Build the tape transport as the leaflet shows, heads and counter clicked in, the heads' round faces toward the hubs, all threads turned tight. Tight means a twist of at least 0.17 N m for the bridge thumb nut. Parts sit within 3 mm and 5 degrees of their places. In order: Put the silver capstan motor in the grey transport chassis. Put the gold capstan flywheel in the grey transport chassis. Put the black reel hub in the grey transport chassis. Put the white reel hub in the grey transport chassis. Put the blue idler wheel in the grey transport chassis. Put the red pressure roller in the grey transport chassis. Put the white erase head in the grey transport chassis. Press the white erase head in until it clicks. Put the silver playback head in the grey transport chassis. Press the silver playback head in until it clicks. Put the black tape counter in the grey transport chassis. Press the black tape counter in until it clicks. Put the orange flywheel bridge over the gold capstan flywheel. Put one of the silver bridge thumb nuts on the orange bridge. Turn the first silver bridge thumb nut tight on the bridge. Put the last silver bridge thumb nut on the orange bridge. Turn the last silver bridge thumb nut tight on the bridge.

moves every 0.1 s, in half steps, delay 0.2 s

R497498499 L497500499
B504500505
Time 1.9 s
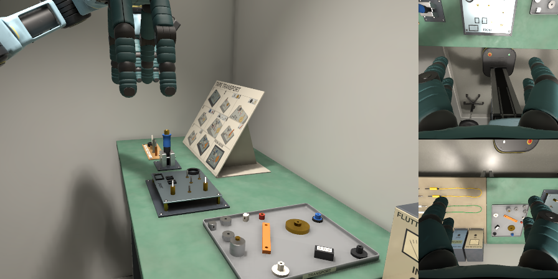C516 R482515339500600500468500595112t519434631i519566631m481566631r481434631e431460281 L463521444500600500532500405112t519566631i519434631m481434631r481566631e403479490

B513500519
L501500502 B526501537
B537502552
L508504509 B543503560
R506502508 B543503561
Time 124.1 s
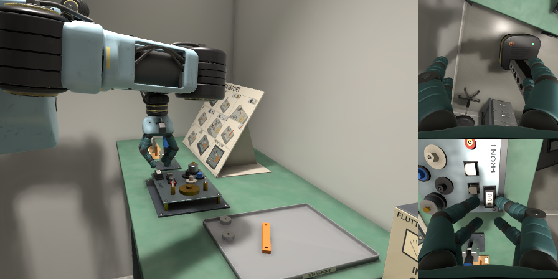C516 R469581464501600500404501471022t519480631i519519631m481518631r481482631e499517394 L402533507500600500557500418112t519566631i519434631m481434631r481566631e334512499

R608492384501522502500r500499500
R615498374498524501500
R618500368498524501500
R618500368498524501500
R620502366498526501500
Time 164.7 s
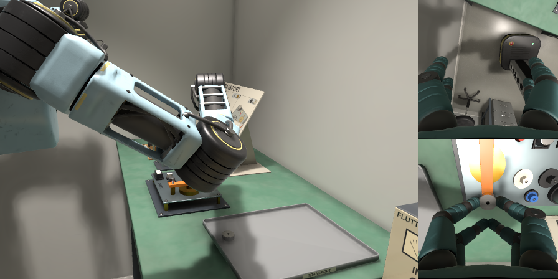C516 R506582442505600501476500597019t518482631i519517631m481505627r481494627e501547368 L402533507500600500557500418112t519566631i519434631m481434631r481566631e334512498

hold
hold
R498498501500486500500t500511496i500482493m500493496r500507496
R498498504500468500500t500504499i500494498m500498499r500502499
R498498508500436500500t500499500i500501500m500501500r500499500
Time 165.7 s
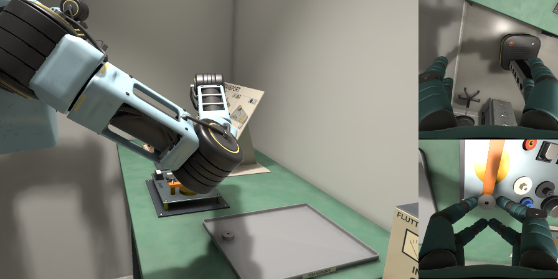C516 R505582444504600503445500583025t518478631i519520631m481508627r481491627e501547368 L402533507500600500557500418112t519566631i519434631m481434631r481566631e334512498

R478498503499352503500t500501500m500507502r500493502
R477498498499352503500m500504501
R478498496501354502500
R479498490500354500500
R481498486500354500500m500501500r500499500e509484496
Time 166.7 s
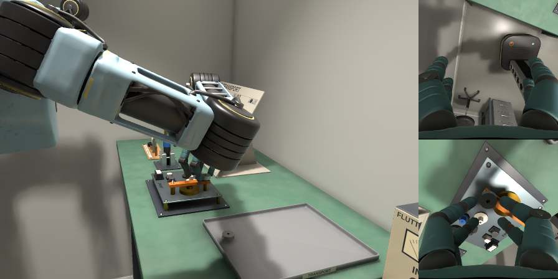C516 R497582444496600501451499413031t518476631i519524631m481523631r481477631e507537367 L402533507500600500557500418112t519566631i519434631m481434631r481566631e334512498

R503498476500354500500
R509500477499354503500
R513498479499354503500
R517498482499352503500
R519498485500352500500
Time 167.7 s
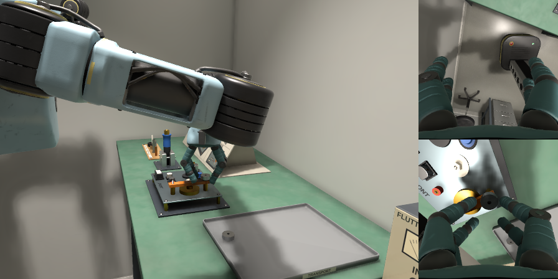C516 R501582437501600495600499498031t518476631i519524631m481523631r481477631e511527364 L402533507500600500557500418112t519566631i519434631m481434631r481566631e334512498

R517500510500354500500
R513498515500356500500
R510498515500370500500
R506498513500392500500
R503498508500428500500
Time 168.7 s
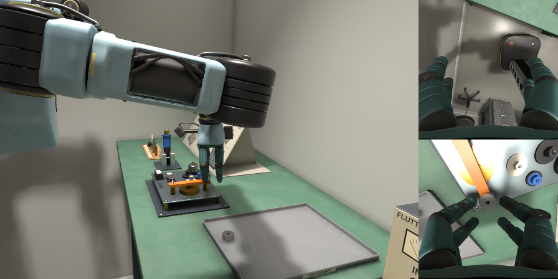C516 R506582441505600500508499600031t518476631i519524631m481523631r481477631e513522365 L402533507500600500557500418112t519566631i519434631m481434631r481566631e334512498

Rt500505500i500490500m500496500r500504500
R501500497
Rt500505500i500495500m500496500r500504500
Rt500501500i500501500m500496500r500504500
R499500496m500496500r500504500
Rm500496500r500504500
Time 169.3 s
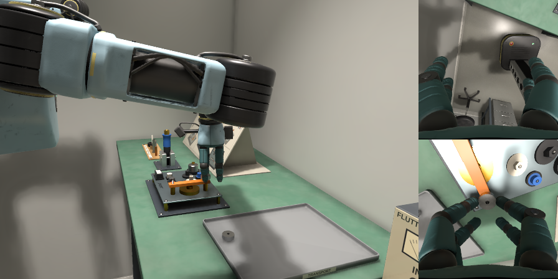C516 R506582441505600500507499600022t518480632i519518631m481519631r481481631e513522365 L402533507500600500557500418112t519566631i519434631m481434631r481566631e334512498

Rt500503499i500495499
Rt500509497i500486495m500490496r500510496
Rt500514494i500478491m500483492r500517492
Rt500516494i500477490m500482491r500518491
R499500496500508500500i500476490m500487494r500513494
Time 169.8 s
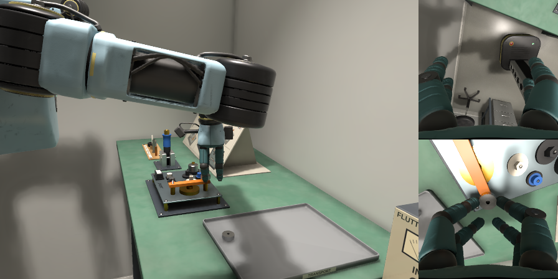C516 R506582441505600500508500600020t518481631i519518631m481511629r481488629e513522365 L402533507500600500557500418112t519566631i519434631m481434631r481566631e334512498

R498500494500524500500m500490496
R498498489500552500500r500510496
R496498486500582500500
R493498483500610500500e497518495
R488500482500632500500
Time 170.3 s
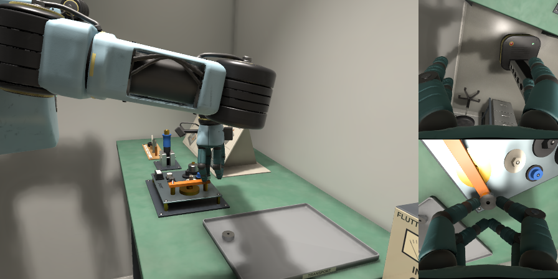C516 R506582440505600499524500597019t518483630i519517631m481506627r481494627e513522365 L402533507500600500557500418112t519566631i519434631m481434631r481566631e334512498

R483500482500648500500
R480500485500656500500
R476500490500658500500
R474500493500658500500
R474500498500658500500
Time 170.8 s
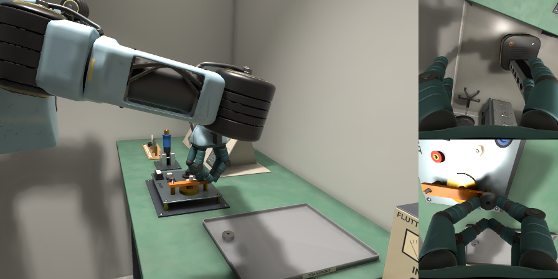C516 R503582437502600495593500536019t518482630i519517631m481506627r481494627e512526364 L402533507500600500557500418112t519566631i519434631m481434631r481566631e334512498

R476498504498658501500
R478498510498660501500
R480500513498660501500
R483500518500660500500
R489500519500658500500
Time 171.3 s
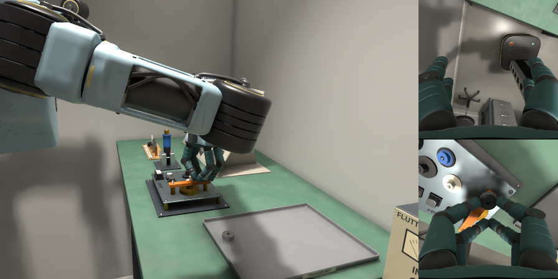C516 R499582438496600496574500433019t518483630i519518631m481506627r481494627e510530364 L402533507500600500557500418112t519566631i519434631m481434631r481566631e334512498

R495500521500658500500e486528512
R500500522500658500500e485530510
R505500521500660500500
R511500519500660500500
R514500517500660500500
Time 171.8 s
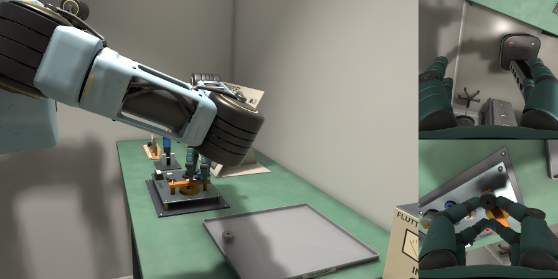C516 R497582442494600501473499404019t518483630i519518631m481506627r481494627e508535366 L402533507500600500557500418112t519566631i519434631m481434631r481566631e334512498

R518500512499658498500
R520500508499658498500
R522500504499660498500
R522500497502660499500
R522500493502660499500e481530501
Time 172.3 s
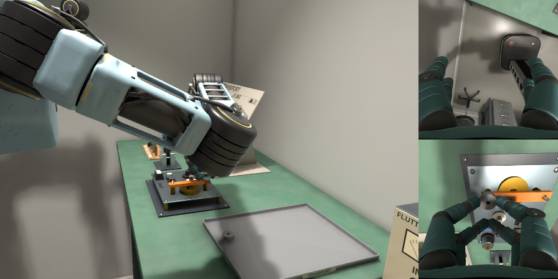C516 R501582446498600505402499481019t518482630i519517631m481506627r481494627e506540367 L402533507500600500557500418112t519566631i519434631m481434631r481566631e334512498

R520500487502660499500
R518500483500660500500
R514500481499648498500
R509498482499626498500
R504500485499592498500
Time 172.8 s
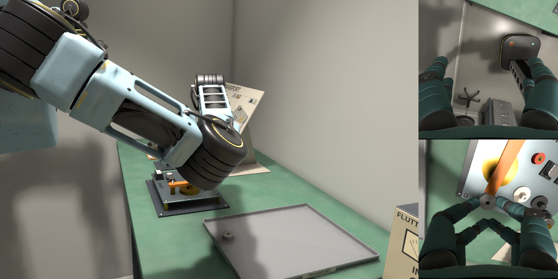C516 R505582444503600504440499580019t518482631i519517631m481506627r481494627e502545367 L402533507500600500557500418112t519566631i519434631m481434631r481566631e334512498

R503500491500554500500
R501500494500526500500
hold
hold
hold
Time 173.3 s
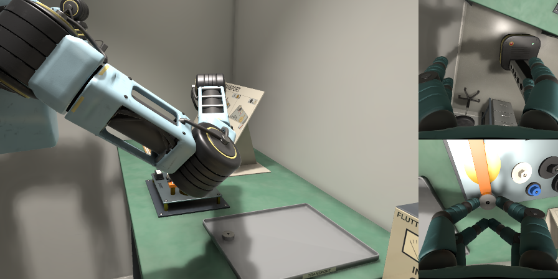C516 R506583442505600501486500599018t518482631i519517631m481506627r481494627e500549368 L402533507500600500557500418112t519566631i519434631m481434631r481566631e334512498

R500498500502486499500t500511496i500482492m500493496r500507496
R498498504502468499500t500504499i500494498m500497499r500503499
R497500507500438500500t500499500i500501500m500501500r500499500e507492503
R493500512500408500500t500497500i500503500m500503500r500497500
R490500514500380500500t500496500i500505500m500505500r500495500
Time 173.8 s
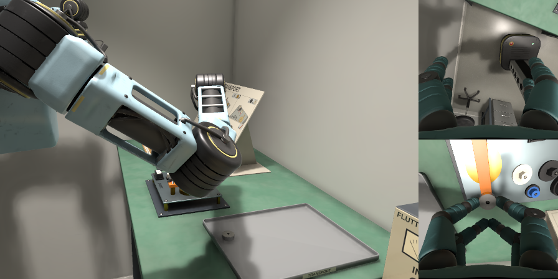C516 R506582442505600502477499597020t518481631i519518631m481506628r481494628e500548368 L402533507500600500557500418112t519566631i519434631m481434631r481566631e334512498

R486498514500364500500t500494500i500506500m500512502r500488502
R483498511500354500500i500504500m500513503r500488503
R480498506500350500500t501500500m500511503r500489503
R478498503500348500500m500507502
R476498497500348500500t500502500r500496501
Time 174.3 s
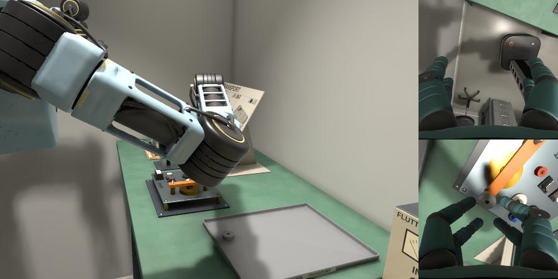C516 R504583445502600504411500546033t518474631i519524631m481518630r481482630e503544368 L402533507500600500557500418112t519566631i519434631m481434631r481566631e334512498

R477498494500348500500
R478500488500348500500r500498500
R480500485500348500500m500501500
R484498480500348500500
R487498477500348500500
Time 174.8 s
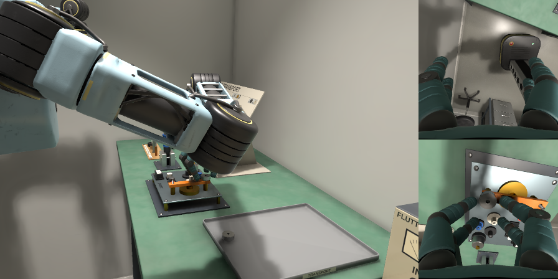C516 R499582445498600504417500444031t518476631i519524631m481523631r481477631e506539368 L402533507500600500557500418112t519566631i519434631m481434631r481566631e334512498

R492498477501348502500e509484492
R497500473498348501500
R502500474500348500500
R507498474500348500500
R510498476500348500500
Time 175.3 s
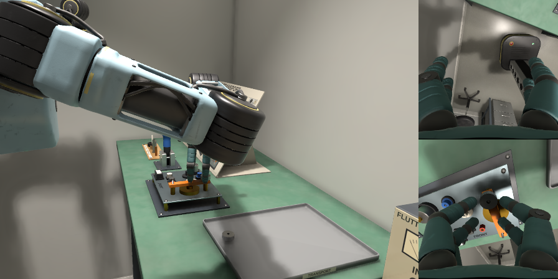C516 R497582441496600499508500400031t518476631i519524631m481523631r481476631e508535366 L402533507500600500557500418112t519566631i519434631m481434631r481566631e334512498

R515498480500348500500
R518498483498352501500
R517498489498368501500
R516498492500390500500
R511500495500428500500
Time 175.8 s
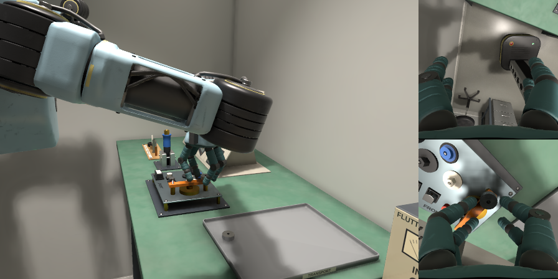C516 R500582437499600496591499458031t518476631i519524631m481523631r481476631e511530364 L402533507500600500557500418112t519566631i519434631m481434631r481566631e334512498

hold
hold
hold
hold
hold
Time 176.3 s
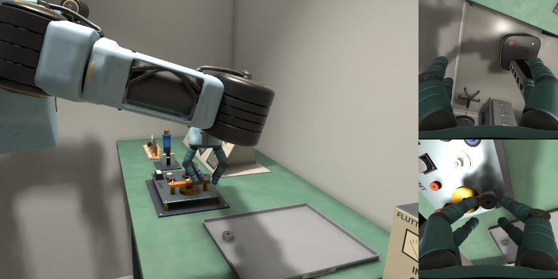C516 R501582437500600495600499497031t518476631i519524631m481523631r481476631e512527363 L402533507500600500557500418112t519566631i519434631m481434631r481566631e334512498

Rt500510500i500489500m500490500r500511500
Rt500508498i500486496m500487496r500513496
Rt500503500i500496500m500496500r500503500
Rt500499500m500496501r500504501
Rt500515495i500478491m500483493r500517493
Rt500528486i500460475m500464477r500536477
Rt500535478i500451461m500459464r500541464
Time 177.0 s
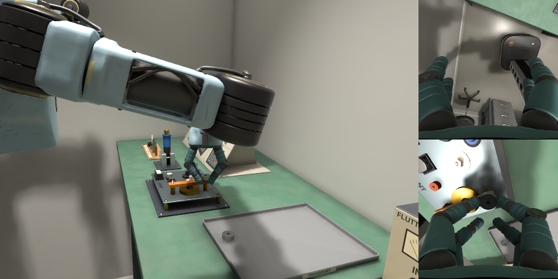C516 R502582437500600495600499497023t518481631i519519631m481515630r481484630e512527363 L402533507500600500557500418112t519566631i519434631m481434631r481566631e334512498

Rt500533479m500466470r500534470
R499498498500508500500t501533480i500452461m500466470
R496498498500524500500r500534471
R493498500500554500500
R487498502500588500500
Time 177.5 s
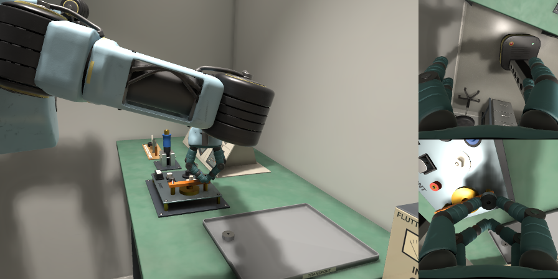C516 R501583437501600495600499496017t518484630i519517631m481505626r481495626e511528363 L402533507500600500557500418112t519566631i519434631m481434631r481566631e334512498

R484498506500616500500
R484498508502632499500
R485498513502638499500
R488498515502640499500
R492498517500640500500e488526511
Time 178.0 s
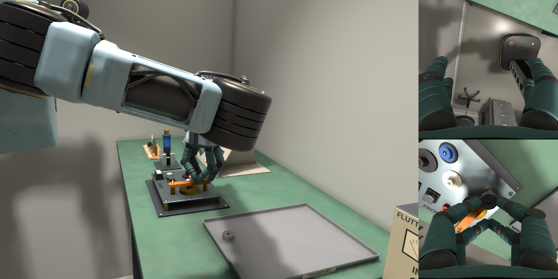C516 R499583438498600495581499441017t519484630i519517631m481505626r481495626e511530364 L402533507500600500557500418112t519566631i519434631m481434631r481566631e334512498

R495496518500640500500
R498498518500640500500
R503498519502640499500
R507498517502642499500
R510496515502640499500
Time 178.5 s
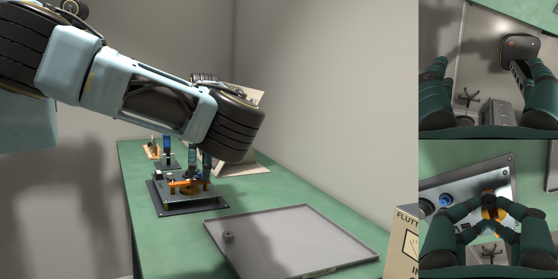C516 R497583442495600499496499400017t519484630i519518631m481505626r481495626e508535366 L402533507500600500557500418112t519566631i519434631m481434631r481566631e334512498

R513496513500632500500
R513496508500616500500
R511496505500592500500t499533480i501451460
R508498502499566498500
R506498501499546498500
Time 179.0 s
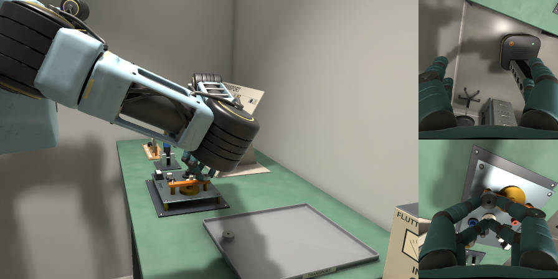C516 R499583445496600503417499444017t519484630i519518631m481505626r481495626e506538368 L402533507500600500557500418112t519566631i519434631m481434631r481566631e334512498

R503496501501534497500
R502496499502528499500
R503496498500528500500
R502496496500526500500
R503496498500528500500
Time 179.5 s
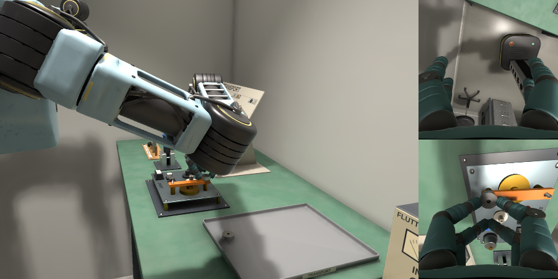C516 R501583446498600504403499477017t518484630i519517631m481505626r481495626e506539368 L402533507500600500557500418112t519566631i519434631m481434631r481566631e334512498

R502496496500524500500
R502496496500520500500
R501498497499514498500
R501498497499512498500
R501496497499510498500
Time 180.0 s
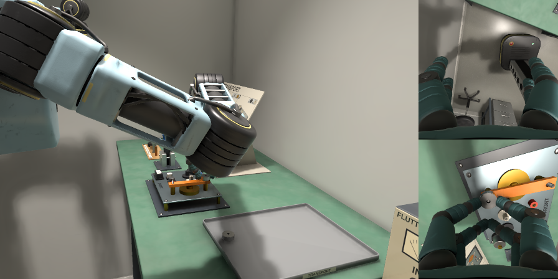C516 R502583446498600505400499493017t517484630i519517631m481505626r481495626e505540368 L402533507500600500557500418112t519566631i519434631m481434631r481566631e334512498

R501496497500510500500
R501496497500510500500e496508501
R499496496500510500500
R499496496500510500500
R499496496500510500500
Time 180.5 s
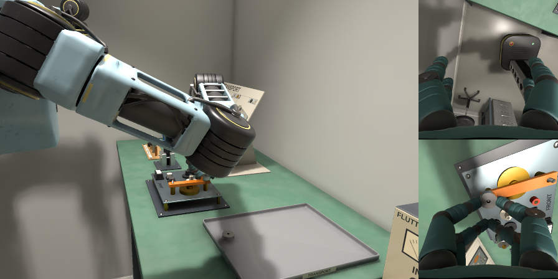C516 R502583446499600504400499500017t517484630i519517631m481505626r481495626e505540368 L402533507500600500557500418112t519566631i519434631m481434631r481566631e334512498

R499496496500510500500
R499498496499510498500
R499498496499510498500
R501498497499512498500
R501496497500512500500
